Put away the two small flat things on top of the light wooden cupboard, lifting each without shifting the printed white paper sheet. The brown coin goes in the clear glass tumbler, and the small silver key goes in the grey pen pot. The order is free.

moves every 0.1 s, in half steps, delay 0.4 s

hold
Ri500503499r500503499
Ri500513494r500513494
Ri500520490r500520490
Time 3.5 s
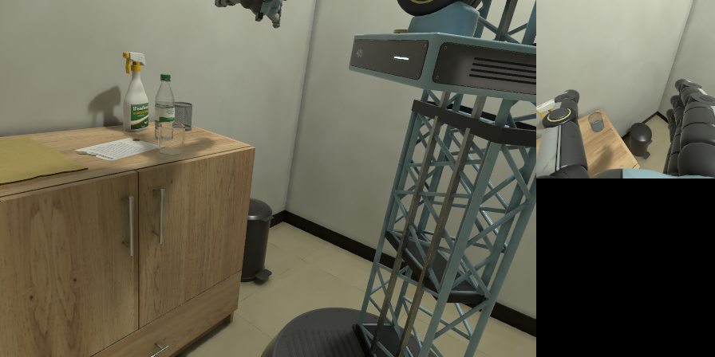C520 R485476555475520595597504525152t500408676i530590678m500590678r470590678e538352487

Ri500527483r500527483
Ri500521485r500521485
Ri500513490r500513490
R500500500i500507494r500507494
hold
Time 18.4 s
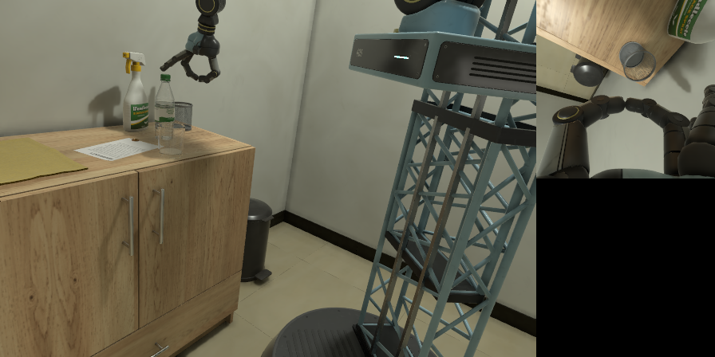C520 R440539599485595526403481513000t500488658i530624657m500509660r470624657e527396539

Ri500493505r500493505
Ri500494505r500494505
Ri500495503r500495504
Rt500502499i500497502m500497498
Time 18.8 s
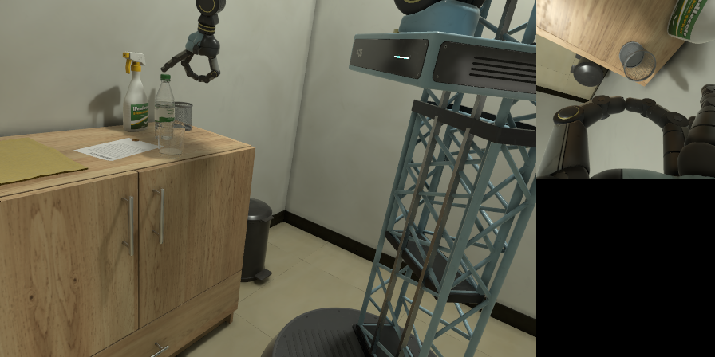C520 R440539599485595526403481513000t500488658i530620660m500508660r470620660e527396539

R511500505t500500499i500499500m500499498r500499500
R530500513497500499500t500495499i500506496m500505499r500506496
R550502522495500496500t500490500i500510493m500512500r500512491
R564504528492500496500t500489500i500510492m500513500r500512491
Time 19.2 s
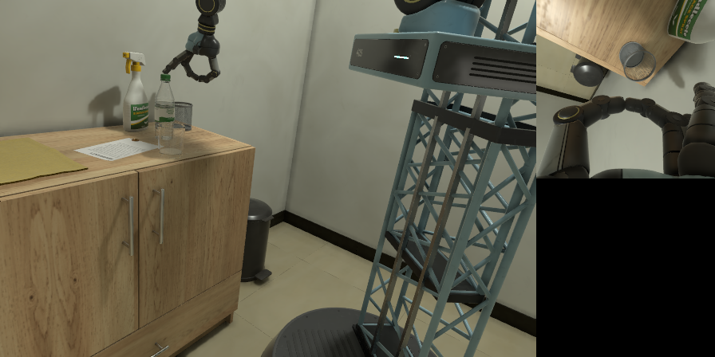C520 R440539599485595526403481513000t500488658i530613666m500507660r470613666e527396539

R574510533489500495500i500508493
R585516538488500493500t500497500i500505496m500504500e566520542
R589522540487500492500
R587528538486500493500r500502498
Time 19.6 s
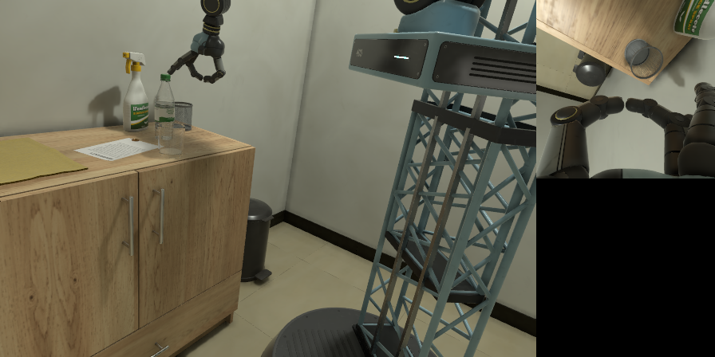C520 R446539602486596524402482513005t500484657i530617663m500512659r470618663e531396541

R581528535488500493500
R571526532491502494500
R560524525492500496500
R548522521495500496500
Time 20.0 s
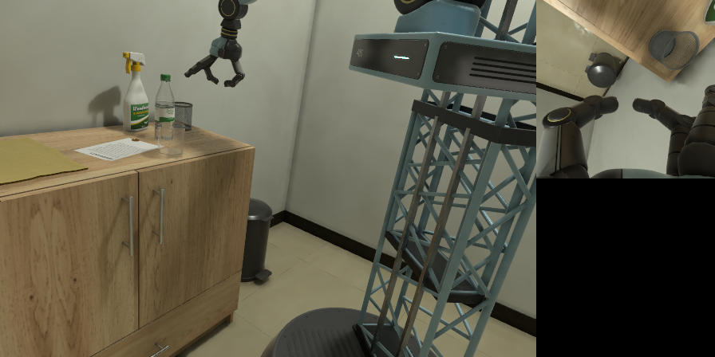C520 R464542609490598517402488514021t500477658i530625657m500521660r470623658e544399549

R534518516
hold
R503500501500500500500
hold
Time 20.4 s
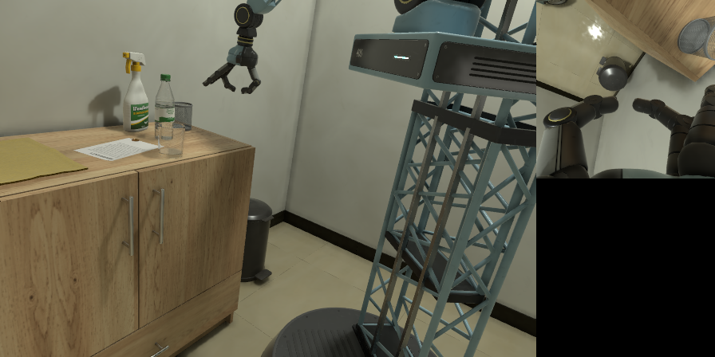C520 R479548616494599509401493515021t500477658i530625657m500521660r470623659e553405555

hold
Rt500504502i500495504m500499503r500498502
Rt500518509i500474519m500496513r500479515
Rt500540511i500430533m500498523r500432531
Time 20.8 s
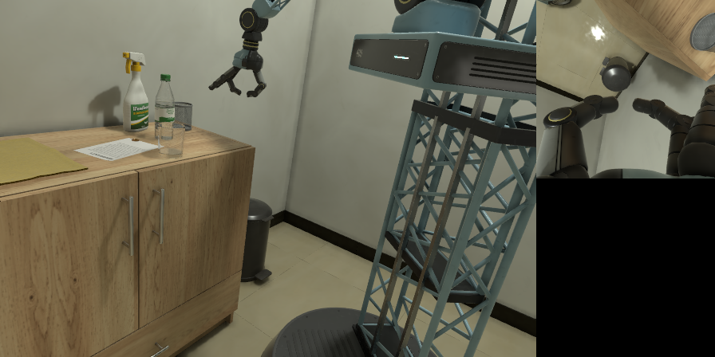C520 R483550618495600508401494515021t500477658i530625657m500521660r470623659e555406557

Rt500556502i500405527m500491523r500407527
Rt500554491i500417513m500492514
Rt500540485i500450500r500464501
Rt500529482m500485500r500484498
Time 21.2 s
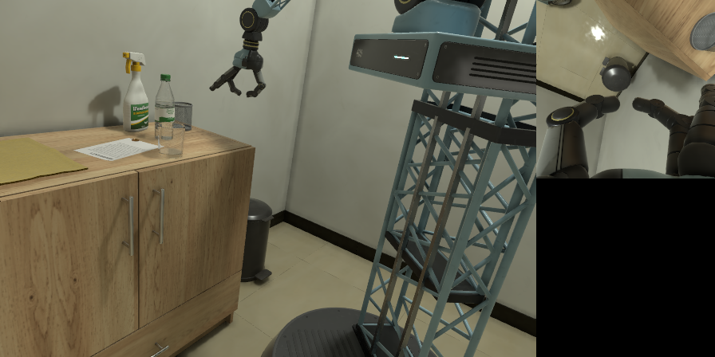C520 R483550618495600508401494515012t500486665i530609669m500520670r470608670e555406557

Rt500515489i500492498m500488499r500498500
Rt500508492i500489490m500468489r500493492
Rt500490500i500493471m500469470r500493474
Rt500477501i500499453m500473450r500499450
